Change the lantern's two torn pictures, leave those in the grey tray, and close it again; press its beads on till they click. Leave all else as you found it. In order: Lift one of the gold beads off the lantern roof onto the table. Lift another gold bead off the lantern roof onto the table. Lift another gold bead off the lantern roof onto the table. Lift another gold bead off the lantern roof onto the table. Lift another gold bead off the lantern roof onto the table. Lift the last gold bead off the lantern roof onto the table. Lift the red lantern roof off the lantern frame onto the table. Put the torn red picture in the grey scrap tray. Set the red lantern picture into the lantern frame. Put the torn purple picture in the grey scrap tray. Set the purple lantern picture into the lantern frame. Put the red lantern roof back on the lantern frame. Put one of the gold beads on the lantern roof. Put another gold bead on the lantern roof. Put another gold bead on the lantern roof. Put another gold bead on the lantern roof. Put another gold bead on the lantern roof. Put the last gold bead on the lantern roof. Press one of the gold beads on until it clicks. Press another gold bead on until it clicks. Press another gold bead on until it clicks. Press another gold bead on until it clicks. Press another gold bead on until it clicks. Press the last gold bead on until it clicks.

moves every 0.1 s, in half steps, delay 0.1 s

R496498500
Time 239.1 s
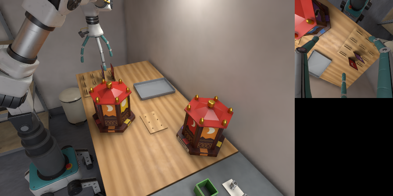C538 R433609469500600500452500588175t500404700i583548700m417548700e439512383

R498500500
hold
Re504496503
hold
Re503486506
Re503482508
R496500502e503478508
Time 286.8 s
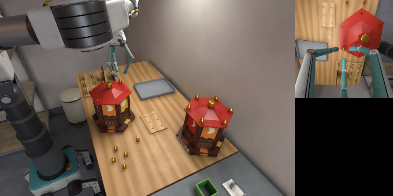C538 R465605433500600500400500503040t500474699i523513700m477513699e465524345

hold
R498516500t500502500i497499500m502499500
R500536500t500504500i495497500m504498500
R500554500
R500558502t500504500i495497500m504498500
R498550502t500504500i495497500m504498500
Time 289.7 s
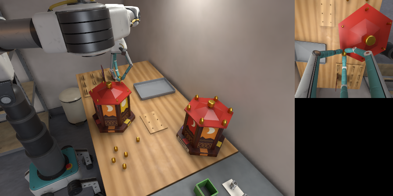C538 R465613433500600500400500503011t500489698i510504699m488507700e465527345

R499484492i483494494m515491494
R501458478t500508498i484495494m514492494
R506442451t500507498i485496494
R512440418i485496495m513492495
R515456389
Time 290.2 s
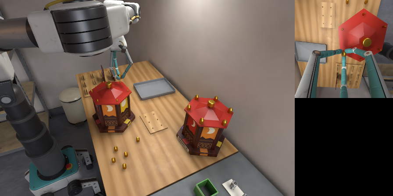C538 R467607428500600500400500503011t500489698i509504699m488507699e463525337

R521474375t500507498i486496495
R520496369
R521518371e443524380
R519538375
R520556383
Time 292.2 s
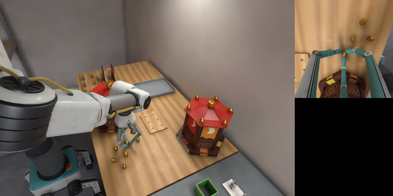C538 R477664371500600500400500503012t500488699i509505700m487507699e446546302

hold
hold
R496496500t500502499i495498498m505498498
Rt500499500i500500501m500500499
Ri501501500m499500500
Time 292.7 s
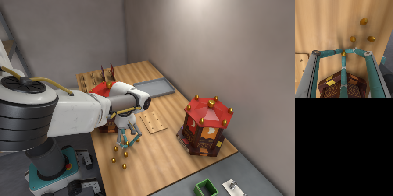C538 R477664372500600500400500503013t500487698i510505699m487507699e446546302

R498496502t500498500i501501500m499501500
R498494502t500498500i502501499m498501500
R498488502t500497500i502502500m498502500
R496462500t500491500i509506500m493504500
R496430500t500486500i513508500m489507500
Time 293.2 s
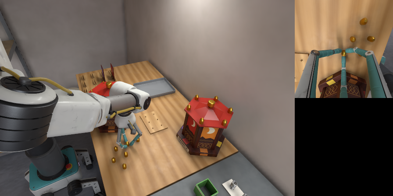C538 R477664372500600500400500503018t500484699i512506699m485508699e446546302

R496398502t500488501i512507500
R495378505t500493501e476466471
R491368511i503502500
R488366518
R483366524
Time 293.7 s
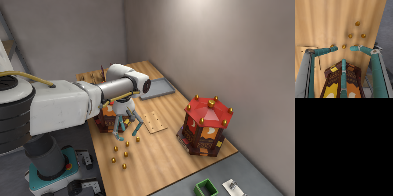C538 R477644372500600501400500503047t500470700i526515699m474515699e441540296

R482368530
R477370539
R473376548
R467382558
R462388569e528458535
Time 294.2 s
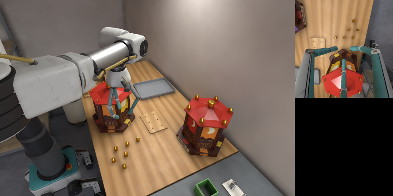C538 R473617379500600500400500503048t500470700i526515699m474515699e441535297

R455400582e538456552
R449414593e544456563
R444434603e547458573
R440456608
R442486606
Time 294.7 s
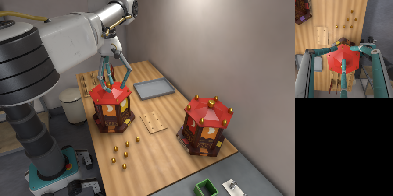C538 R463596398500600500400500503048t500470700i526515699m474515699e452524313

R447514597
R462538569
R477550539
R488540516
hold
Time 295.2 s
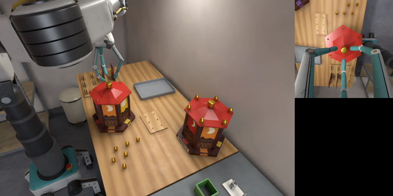C538 R455601414500600499400500503048t500470700i526515699m474515699e459524326

hold
hold
hold
R498510500t500503500i498499500m502499500
R498522502t500505500i496498500m504498500
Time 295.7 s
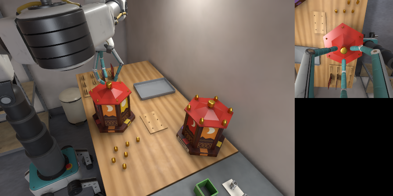C538 R455603414500600500400500503047t500470700i526515699m474515699e459525326

R498532502t500505500
R496532502t500505500i496498500m504498500
R496528502t500505500i496498500m503498500
R496522500t500505500i496498500m503498500
Rt500505500i496497500m503498500
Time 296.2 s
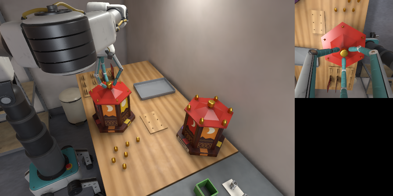C538 R455609414500600500400500503034t500478700i520512699m479512699e460527327

Rt500505500i496497500m503498500
Rt500505500i496498500m503498500
R496500500t500500499i496498500m503498501
Rt500501500i499500500m500500501
Rt500506498i494496498m505497498
R498492502t500511497i490494496m510495496
R498484502t500511496i488493495m512493495
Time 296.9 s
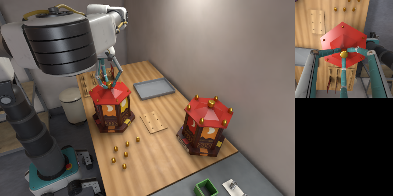C538 R455611414500600500400500503025t500483700i516509700m482510700e460528327

R496474502t500510497e495486493
R496464500i489492496
R496452500m512493496
R500440498
R510432487
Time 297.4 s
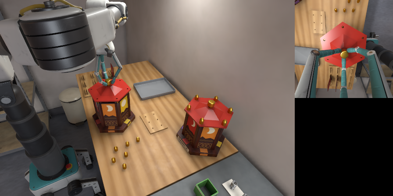C538 R455606414500600500400500503023t500484699i515509699m483510699e459525326

R528432468
R553446441
R575468416
R587490403e455518415
R592508398
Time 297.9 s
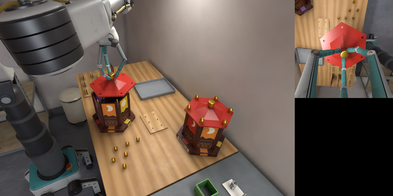C538 R463594406500600500400500503023t500484699i516509699m483510699e455524318

R592522398
R591534400
R589542403
R589550405
R586558407
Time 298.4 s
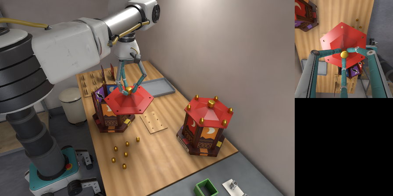C538 R483599385499600501400499503023t500484699i516509699m483510699e447529304

R584566409t500508498i488494496m511492496
R578576414e483520480
R575584416
R567592423
R562602430
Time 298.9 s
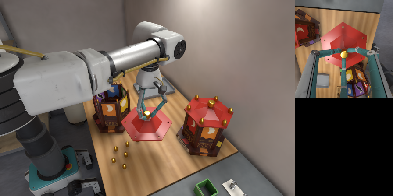C538 R503616364499600500400499503023t500484699i515509699m483509699e443535299

R553612439
R544618450
R532620464
R521616475
R510598485e517524522
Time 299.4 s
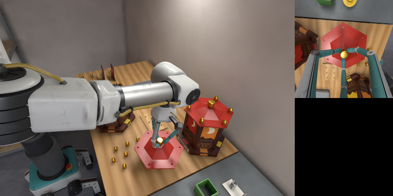C538 R513639353499600500400499503023t500484699i515509699m483509699e445540301

R503574494i489492496m512493495e515520520
R500548498
R498530500
R496516502
R496504502
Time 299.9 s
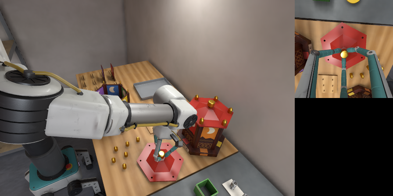C538 R515655351499600500400499503023t500484699i516508699m483509699e448544304

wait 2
Rt500507498i491495497m508495497
R496496500t500502499i497498499m503498499
Rt500499500i501500500m499500500
Rt500499500i501501500m499501500
R498494500t500498500i502501500m499501500
R496488502t500498500i502501500m498501500
R496462502t500498500i502501500
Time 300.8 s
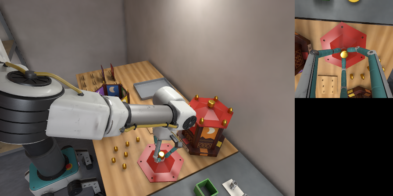C538 R515655351500600500400500503027t500482699i517509699m482510699e448545305

R491432505t500497500
R472410517500494500500
R448400533500486500500i500501500m501500500
R427402549500480500500
R414408559500480500500
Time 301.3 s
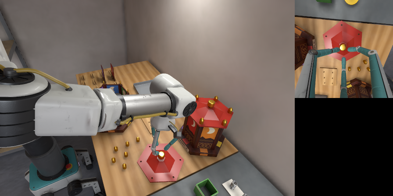C538 R511643354500600500400500499032t500478699i519510699m480511699e445541300

R405418566500478500500
R399424569500478500500
R397430569498478502500
R396434571500480502500m500500501
R394438573500480502500e500484504
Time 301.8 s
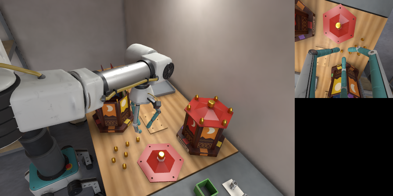C538 R492626367501600500401501484031t500478699i519511699m481511699e440538296

R392442573500478502500e507482511
R390446574500478502500e512478515
R388450574500478502500
R388454574500478502500
R386458576500478502500
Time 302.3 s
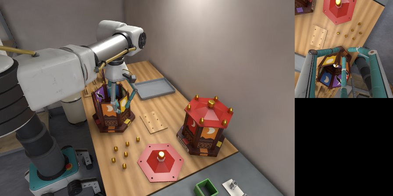C538 R468613384501600500405501467031t500478699i519511699m481511700e444533300

R387464578500476500500
R387472578498476500500
R394488573500476502500
R405508564500478502500e538484564
R433532544e527500543
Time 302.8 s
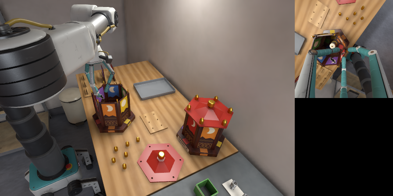C538 R445608400501600500412500452031t500478699i519511699m481511700e454528314

R459546525e515508526
R481538510e505514507
R492522503e499514494
R496506500500498500500
R496500500
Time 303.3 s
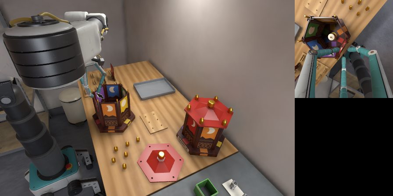C538 R439615404500600500415500448031t500478699i519511699m481511700e456530319

hold
R498498500500500500500
R498506502t500505500i496498500m505497500
R500524504
R501540506t500505500i496498500m505497500
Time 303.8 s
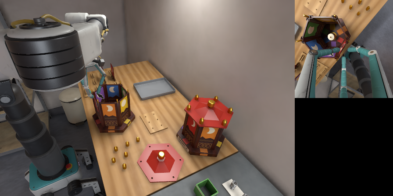C538 R439616404500600500415500447024t500482699i516510699m484509700e457530319

R501552506t500505500i496497500m505497500
R498550504t500505500i496497500m505497500
R496542500t500505500m505497500
R496528500t500505500i496498500m505497500
Rt500505500i496498500m505497499
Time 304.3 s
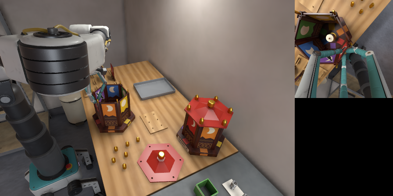C538 R439626404500600500415500447010t500489699i511506699m491505700e458535320

R498504502t500505500i496498500m505497499
Rt500499500i496498500m500499500
Rt500499500i496497500
Ri496497500
Ri495496500
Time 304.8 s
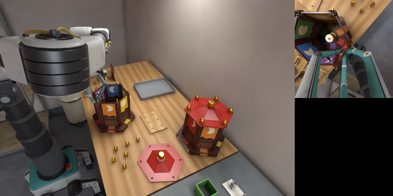C538 R439627404500600500415500447005t500490700i506505700m493505700e458535321

Rt500504499i496497498m504496498
R498492502t500507497i493495496m508494496
R498482502t500506498
R498462502t500506498i493494497
R498440502i494494497e490472485
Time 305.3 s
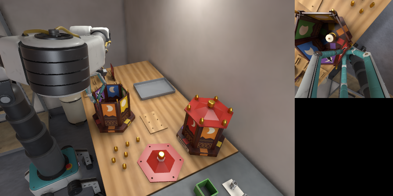C538 R439625405500600500415500447002t500491699i504505699m494505699e458535320

R498418502
R496400502
R496388500
R496386500
R496386500e486460486
